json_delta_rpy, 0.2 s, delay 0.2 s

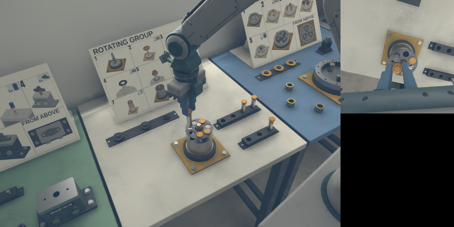R 518 114 193, -1 0 -100, 15 -99 0, 20. Camera 51 473 746, 61 -38 -69, -60 -79 -10

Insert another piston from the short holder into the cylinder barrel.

{"arm": {"position": {"x": 0.3, "y": 0.2, "z": -14.0}, "rotation": {"roll": -0.5, "pitch": -0.1, "yaw": 0.0}, "grip": 0.00}}
